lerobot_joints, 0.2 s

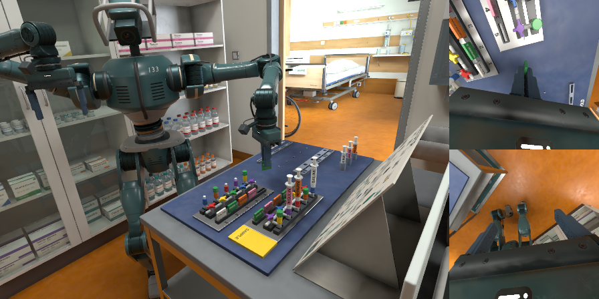R joints 130 52 -103 116 -60 97 -117, 361 -208 312, 0 0 -100, 0 -100 0, 110. L joints 102 65 -114 95 -86 78 124, 462 379 95, 0 1 -100, -100 -10 0, 4. Torso joints 390. Base. Camera 1207 87 465, -91 19 -37, 23 97 -7
{"right_j1.pos": 130.2, "right_j2.pos": 52.5, "right_j3.pos": -102.9, "right_j4.pos": 115.9, "right_j5.pos": -60.0, "right_j6.pos": 97.1, "right_j7.pos": -117.4, "right_grip.pos": 100, "left_j1.pos": 102.4, "left_j2.pos": 64.8, "left_j3.pos": -113.7, "left_j4.pos": 95.3, "left_j5.pos": -86.0, "left_j6.pos": 77.5, "left_j7.pos": 124.4, "left_grip.pos": 3, "t1.pos": 389.7, "forward.pos": 0.0, "left.pos": 0.0, "turn_left.pos": 0.0}

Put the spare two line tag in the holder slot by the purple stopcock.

{"right_j1.pos": 130.2, "right_j2.pos": 52.5, "right_j3.pos": -102.8, "right_j4.pos": 115.9, "right_j5.pos": -59.9, "right_j6.pos": 97.1, "right_j7.pos": -117.4, "right_grip.pos": 100, "left_j1.pos": 99.7, "left_j2.pos": 57.2, "left_j3.pos": -112.4, "left_j4.pos": 88.2, "left_j5.pos": -84.0, "left_j6.pos": 76.0, "left_j7.pos": 141.0, "left_grip.pos": 0, "t1.pos": 389.6, "forward.pos": -0.2, "left.pos": 0.0, "turn_left.pos": 0.0}
